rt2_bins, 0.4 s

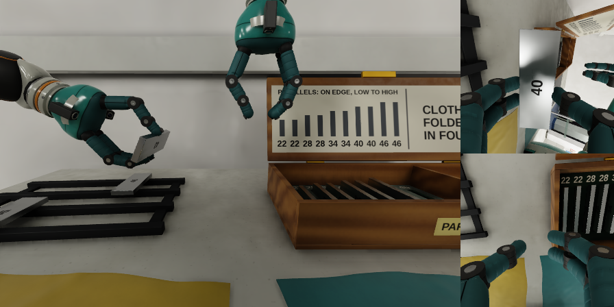R 517 -51 190, 0 1 -100, 0 -100 -1, 25, tips 0 -22 146, 12 20 146, -12 20 146. L 523 141 134, 3 -89 -45, 1 -45 89, 33, tips 0 24 145, 12 -26 146, -12 -26 146. Base. Head 0 12. Camera 198 0 184, 98 0 -21, 0 -100 0

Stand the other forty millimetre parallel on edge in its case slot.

0 127 159 128 128 128 128 204 128 128 128 128 128 128 128 128 128 113 90 134 76 126 125 217 128 128 129 128 128 127 128 128 128 128 128 128 128 128
